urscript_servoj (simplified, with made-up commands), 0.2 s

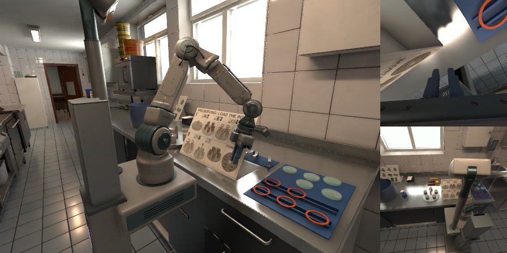R joints -15 27 -58 125 24 60 -26, 333 -180 103, -23 17 -96, -55 -84 -1, 14. Torso joints 564. Base. Camera -233 -610 429, 59 76 -25, 78 -62 -3
servoj([-0.2548, 0.4747, -1.0112, 2.1831, 0.4191, 1.0445, -0.4594])
rq_move(221)
set_torso([0.564])
set_base([0.000, 0.000, 0.0000])

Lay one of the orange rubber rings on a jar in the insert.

servoj([-0.0770, 0.5306, -0.9755, 2.0968, 0.4774, 0.9864, -0.5559])
set_base([0.000, 0.000, -0.0002])
